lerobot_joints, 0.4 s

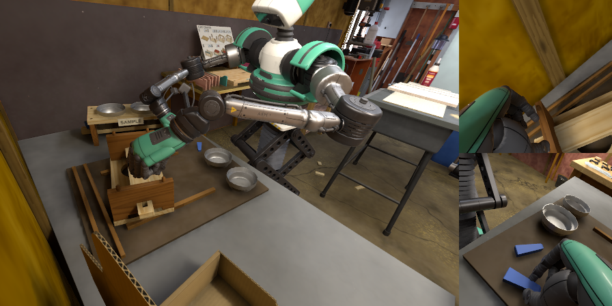R joints 75 21 -80 70 110 -86 -71, 440 -16 24, -23 -12 -97, -50 86 1, 4, tips 16 30 124, 16 54 125, 6 44 66, -10 41 58, -21 40 53. L joints 79 65 -69 89 73 -51 31, 632 326 168, 11 -21 -97, -99 -3 -11, 18, tips 15 -23 125, 15 -70 126, 6 -44 74, -10 -40 66, -22 -39 60. Torso joints 239. Base. Camera 680 763 502, -43 -72 -53, -89 45 11
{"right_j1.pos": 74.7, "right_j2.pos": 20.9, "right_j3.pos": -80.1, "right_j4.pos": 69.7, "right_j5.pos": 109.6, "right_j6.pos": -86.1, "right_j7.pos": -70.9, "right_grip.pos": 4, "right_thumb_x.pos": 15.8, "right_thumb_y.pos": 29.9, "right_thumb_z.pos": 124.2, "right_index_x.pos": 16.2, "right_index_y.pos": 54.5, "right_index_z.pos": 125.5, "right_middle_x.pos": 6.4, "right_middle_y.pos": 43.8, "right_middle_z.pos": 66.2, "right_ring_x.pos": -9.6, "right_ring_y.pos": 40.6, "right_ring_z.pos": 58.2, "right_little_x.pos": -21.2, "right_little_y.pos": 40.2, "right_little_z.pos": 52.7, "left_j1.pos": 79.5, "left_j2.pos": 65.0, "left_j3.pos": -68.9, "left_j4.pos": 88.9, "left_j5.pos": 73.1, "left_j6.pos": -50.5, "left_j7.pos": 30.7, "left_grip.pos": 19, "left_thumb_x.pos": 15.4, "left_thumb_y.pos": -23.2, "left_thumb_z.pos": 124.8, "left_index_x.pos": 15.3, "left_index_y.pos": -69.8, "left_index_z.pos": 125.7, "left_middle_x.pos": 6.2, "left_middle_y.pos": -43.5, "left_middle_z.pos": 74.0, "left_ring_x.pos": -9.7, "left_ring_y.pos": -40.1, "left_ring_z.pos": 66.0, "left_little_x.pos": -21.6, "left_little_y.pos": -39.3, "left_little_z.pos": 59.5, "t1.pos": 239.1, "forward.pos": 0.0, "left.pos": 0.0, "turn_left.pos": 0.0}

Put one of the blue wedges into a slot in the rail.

{"right_j1.pos": 75.9, "right_j2.pos": 21.7, "right_j3.pos": -79.0, "right_j4.pos": 71.6, "right_j5.pos": 110.2, "right_j6.pos": -87.2, "right_j7.pos": -68.8, "right_grip.pos": 0, "right_thumb_x.pos": 16.1, "right_thumb_y.pos": 39.1, "right_thumb_z.pos": 122.2, "right_index_x.pos": 17.7, "right_index_y.pos": 46.1, "right_index_z.pos": 122.5, "right_middle_x.pos": 6.4, "right_middle_y.pos": 44.9, "right_middle_z.pos": 63.1, "right_ring_x.pos": -10.1, "right_ring_y.pos": 41.5, "right_ring_z.pos": 56.6, "right_little_x.pos": -21.1, "right_little_y.pos": 40.7, "right_little_z.pos": 51.6, "left_j1.pos": 71.7, "left_j2.pos": 71.9, "left_j3.pos": -67.7, "left_j4.pos": 111.0, "left_j5.pos": 52.9, "left_j6.pos": -36.5, "left_j7.pos": 51.9, "left_grip.pos": 19, "left_thumb_x.pos": 15.5, "left_thumb_y.pos": -23.1, "left_thumb_z.pos": 124.8, "left_index_x.pos": 15.0, "left_index_y.pos": -70.1, "left_index_z.pos": 125.7, "left_middle_x.pos": 5.7, "left_middle_y.pos": -43.5, "left_middle_z.pos": 74.2, "left_ring_x.pos": -9.8, "left_ring_y.pos": -40.9, "left_ring_z.pos": 65.6, "left_little_x.pos": -20.6, "left_little_y.pos": -39.3, "left_little_z.pos": 59.0, "t1.pos": 239.0, "forward.pos": 0.0, "left.pos": 0.1, "turn_left.pos": 0.0}
